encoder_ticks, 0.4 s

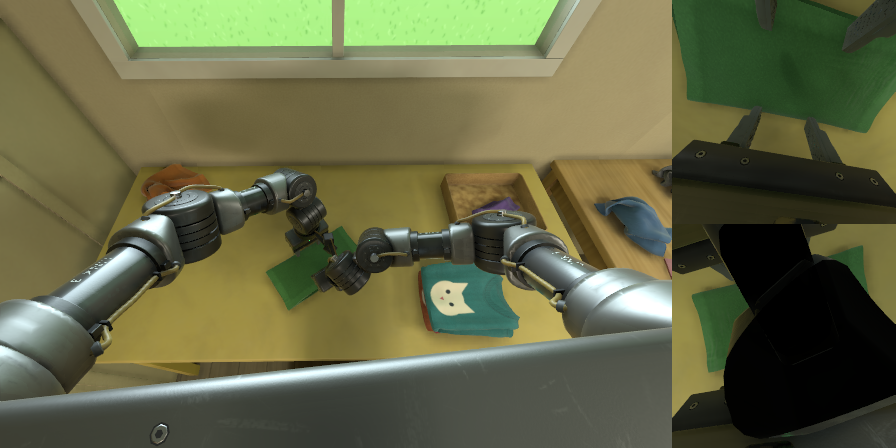R joints 47 16 -96 93 -36 -56 106, 442 -12 847, 40 22 -89, 48 -88 0, 61. L joints 59 -2 -91 50 -67 -31 -13, 533 38 844, 12 7 -99, -48 88 0, 61. Torso joints 922. Base. Head -6 57. Camera 120 -7 1604, 54 -5 -84, -10 -100 0
2584,2226,959,3103,1635,1411,3252,61,2715,2020,1008,2622,1286,1691,1898,61,922,0,0,2048,1983,2701

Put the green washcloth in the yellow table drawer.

2577,2220,934,3070,1690,1430,3217,61,2702,2007,995,2578,1321,1703,1865,61,922,0,0,2048,1984,2700
